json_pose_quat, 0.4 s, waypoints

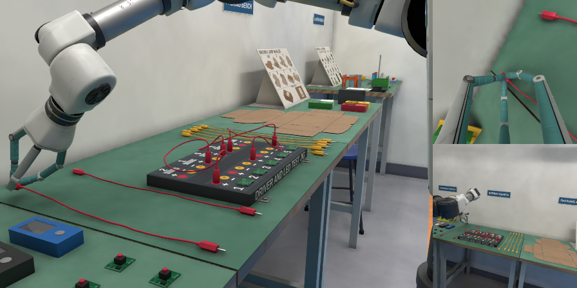R 769 109 835, 69 -2 -72, -72 3 -69, 4, tips 0 -5 197, 9 3 198, -9 3 198. Base. Camera 96 605 1102, 43 -87 -25, -90 -44 1
{"arm": {"position": [0.769, 0.109, 0.835], "rotation": [0.260, -0.644, 0.668, -0.269], "gripper": 0.004, "thumb": [0.000, -0.005, 0.197], "index": [0.009, 0.003, 0.198], "middle": [-0.009, 0.003, 0.198]}, "base": [0.000, 0.000, 0.000]}

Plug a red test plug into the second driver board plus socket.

{"arm": {"position": [0.769, 0.109, 0.846], "rotation": [0.260, -0.643, 0.668, -0.269], "gripper": 0.000, "thumb": [0.000, -0.002, 0.196], "index": [-0.003, -0.002, 0.194], "middle": [0.002, -0.001, 0.194]}}
